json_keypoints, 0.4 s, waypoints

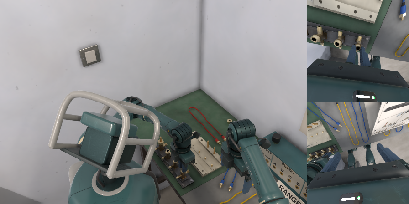R 413 -51 267, 0 0 -100, 0 -100 0, 110. L 342 184 80, 0 0 -100, 10 -99 0, 14. Base. Camera -5 -517 1096, 26 73 -64, 92 -39 -8
{"right": {"points": [413.2, -51.1, 387.3, 413.3, 14.0, 267.3, 413.2, -116.0, 267.2]}, "left": {"points": [341.9, 183.6, 199.6, 343.3, 166.7, 79.6, 339.9, 200.5, 79.6]}, "base": [0.0, 0.0, 0.000]}

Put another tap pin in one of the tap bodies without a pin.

{"left": {"points": [370.6, 202.8, 212.7, 372.4, 182.8, 92.7, 368.3, 222.6, 92.7]}}
